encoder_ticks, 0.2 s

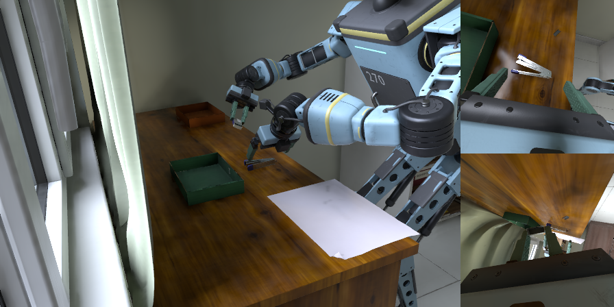R joints 70 57 -45 107 95 -45 109, 552 -195 83, 38 75 -54, -87 10 -48, 29. L joints 99 43 -79 104 90 -52 -27, 526 75 57, 11 -64 -76, -99 -16 -1, 110. Torso joints 342. Base. Camera 836 1077 492, -18 -91 -38, -97 22 -6
2839,2698,1533,3266,3132,1541,3287,29,3179,2536,1145,3226,3074,1454,1736,110,342,0,0,2048

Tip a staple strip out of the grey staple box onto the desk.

2881,2657,1557,3103,3315,1308,3175,27,3178,2536,1145,3225,3075,1454,1735,110,342,0,0,2048
